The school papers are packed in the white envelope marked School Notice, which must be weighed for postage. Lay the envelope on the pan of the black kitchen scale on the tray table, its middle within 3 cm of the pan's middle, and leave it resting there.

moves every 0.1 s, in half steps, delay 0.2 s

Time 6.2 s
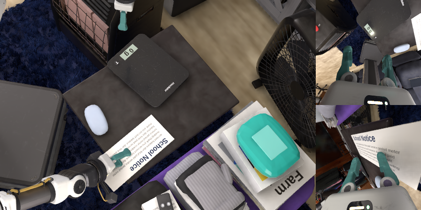C569 R490811328564557551455582465040e402733278 L488763416500600500486500401072e429661421

R447488453514500480500
R433494439520500474500
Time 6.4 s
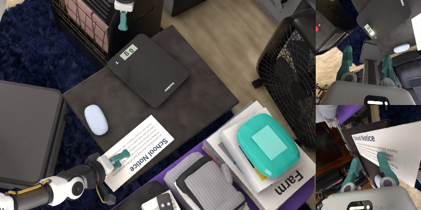C569 R487810325566554552457584467040e398733276 L488763416500600500486500401072e429661421

R429504435524500472500
R435516441524500472500
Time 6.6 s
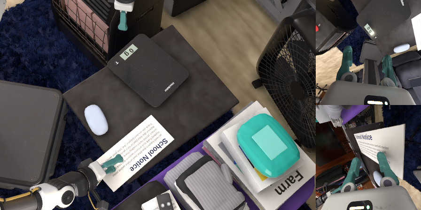C569 R481809320570546555464589471040e388736274 L488763416500600500486500401072e429661421

R455536459520500474500
R478552478516500478500
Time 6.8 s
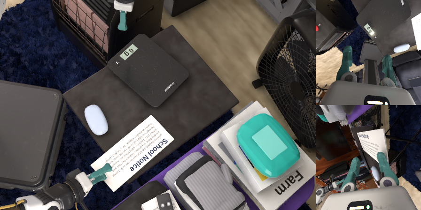C569 R476809315573538557470593477040e384738274 L487763416500600500486500401072e429661421

R502550502512500486500
R520538518508500492500
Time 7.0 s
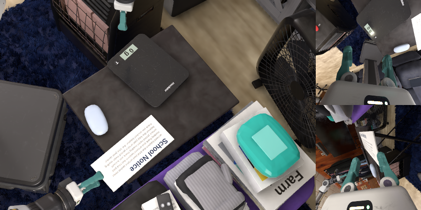C569 R472814311576526560480597484040e379746277 L487763416500600500486500401072e429661421

R532520528504500496500
R538510530
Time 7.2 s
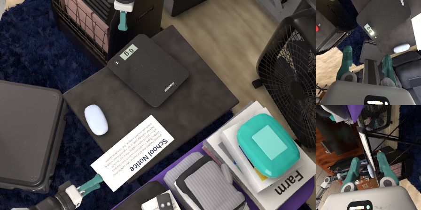C569 R474818313576522561483598487040e381751280 L488763416500600500486500401072e429661421

R532502526
R522502520
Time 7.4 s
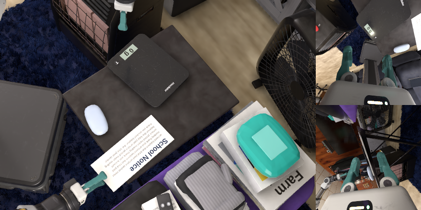C569 R477819315577521561484598487040e384753282 L488763416500600500486500401072e429661421

hold
hold
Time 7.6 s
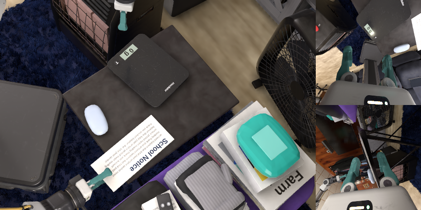C569 R480819317577521561484598487040e386753283 L488763416500600500486500401072e429661421

R500502500
hold
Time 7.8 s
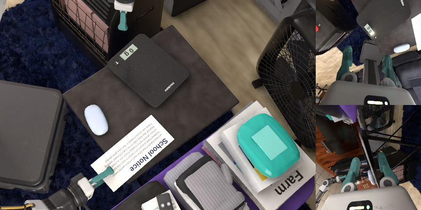C569 R480819318577521561484598487040e386754283 L488763416500600500486500401072e429661421

hold
hold
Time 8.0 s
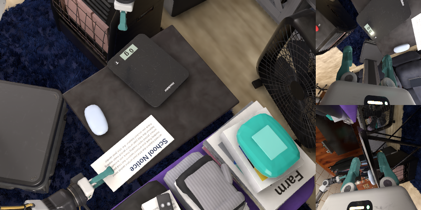C569 R480819318577521561484598487040e386754283 L488763416500600500486500401072e429661421

hold
R500504500
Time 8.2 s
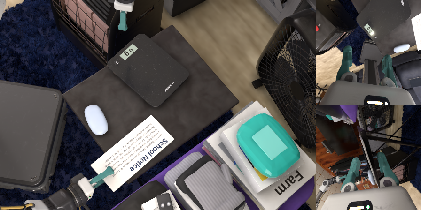C569 R480819318577521561484598487040e386754283 L488763416500600500486500401072e429661421

hold
hold
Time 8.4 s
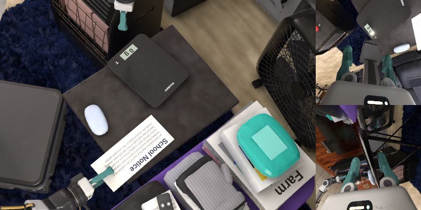C569 R480819318577521561484598487040e386754283 L488763416500600500486500401072e429661421

hold
R500502502500500500460
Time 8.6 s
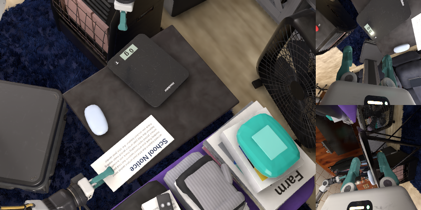C569 R480819318577521561484598487040e386754283 L488763416500600500486500401072e429661421

hold
hold
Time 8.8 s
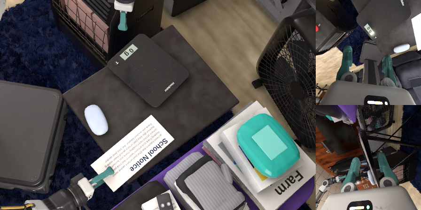C569 R480819318577521561483598487040e386754283 L488763416500600500486500401072e429661421

R500502500
hold
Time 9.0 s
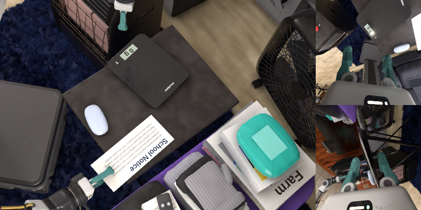C569 R480819318577521561483598487040e386754283 L488763416500600500486500401072e429661421

hold
hold
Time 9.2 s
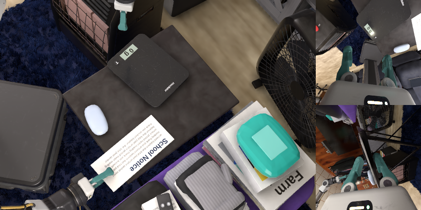C569 R480819318577521561483598487003e386754283 L488763416500600500486500401072e429661421

hold
hold
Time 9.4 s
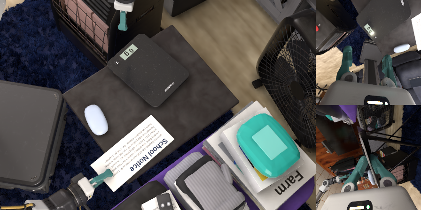C569 R480819318577521561484598487002e386754283 L488763416500600500486500401072e429661421

Re514476486
Re530462480
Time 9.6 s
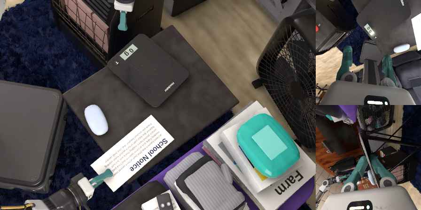C569 R480819318577521561484598487002e386754283 L488763416500600500486500401072e429661421

Re544450479
Re548450483
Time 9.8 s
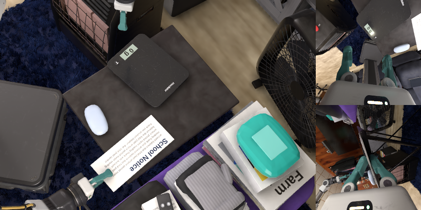C569 R480819318577520561484598488002e387753283 L488763416500600500486500401072e429661421

Re554450489
Re556448493
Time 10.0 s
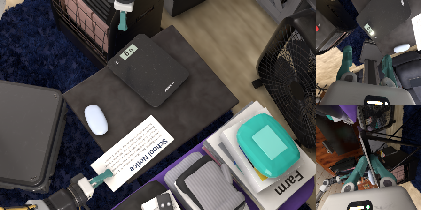C569 R480819318577520561484598488002e391750282 L488763416500600500486500401072e429661421

Re558448499
Re562450507
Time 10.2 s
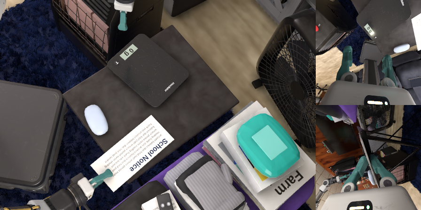C569 R480819318577520561484598488002e398744281 L488763416500600500486500401072e429661421

R500498502e548458505
R500492502500500498500e520468496
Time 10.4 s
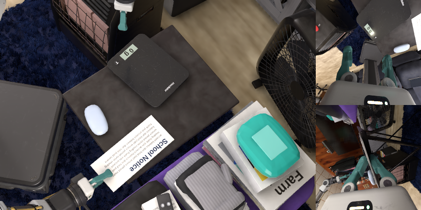C569 R480819318577520561484598488002e404741282 L488763416500600500486500401072e429661421

R500478502502500496500e492474482
R500460500506500494500e476472472
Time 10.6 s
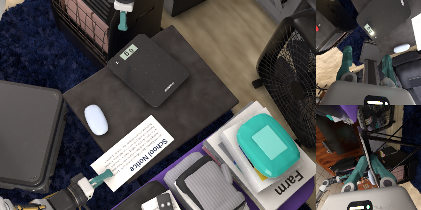C569 R480818318577521561484598487002e406739283 L488763416500600500486500401072e429661421

R502444506508498492500e462468466
R504434520508498490500e458472467
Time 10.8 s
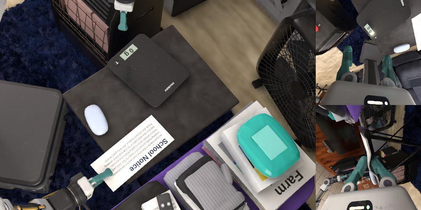C569 R480816318577519561485598488002e406738282 L488763416500600500486500401072e429661421

R508436540506496492500e464474472
R513444560504496494500e484478484
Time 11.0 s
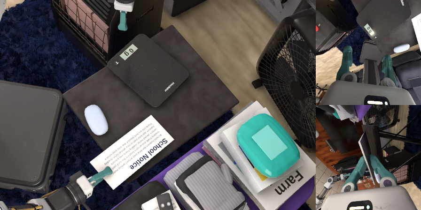C569 R481809319578515561488599491002e401736278 L488763416500600500486500401072e429661421

R519454584502494496500
R523464604500494498500
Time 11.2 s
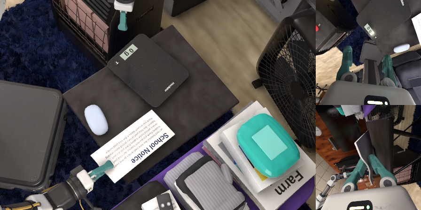C569 R482803324577512563490599492002e399734277 L488763416500600500486500401072e429661421

R525474614500494500500
R525482618498494502500
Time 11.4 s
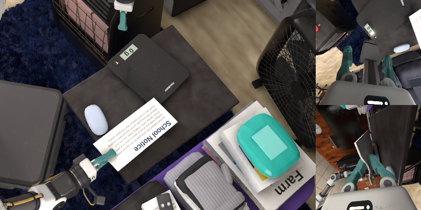C569 R484799333576512564491599492002e400735278 L488763416500600500486500401072e429661421

R525492618498494504500
R525500620496494504500
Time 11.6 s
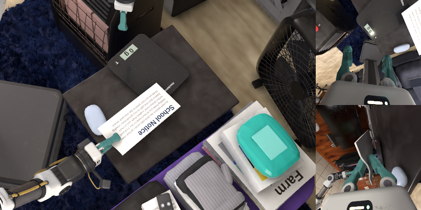C569 R487797344575512565491599492002e402737280 L488763416500600500486500401072e429661421

R525508616496494504500
R525514608494494504500e531538544
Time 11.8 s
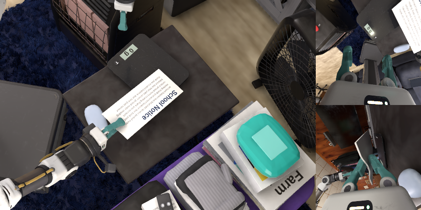C569 R489796353574513566490599491002e404739281 L488763416500600500486500401072e429661421

R521522594494496506500e529536546
R517526580494496508500e519536542
